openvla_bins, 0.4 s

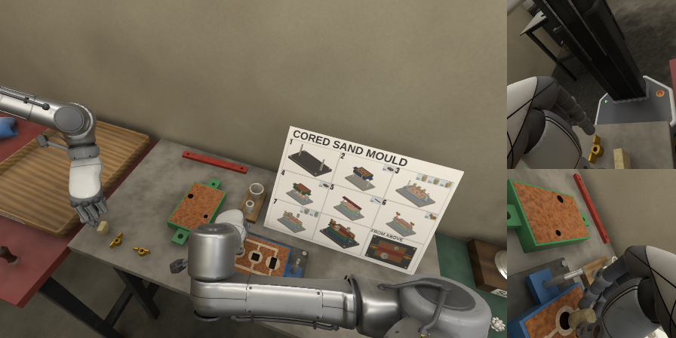R -36 182 674, 28 62 73, -9 -74 67, 12, tips 16 36 134, 26 65 135, 7 65 135, -11 46 60. L -401 109 699, -6 68 73, -25 -72 65, 27, tips 14 -21 134, 17 -81 135, 6 -47 81, -11 -44 72. Base. Camera 707, 7 -68 -73

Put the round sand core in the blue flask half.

128 128 128 128 128 128 1 128 126 129 128 130 128 128 130 129 128 128 128 125 136 135 124 170 173 66 128 128 128 128 128 128 128 128 128 128 128 128 128 128 128
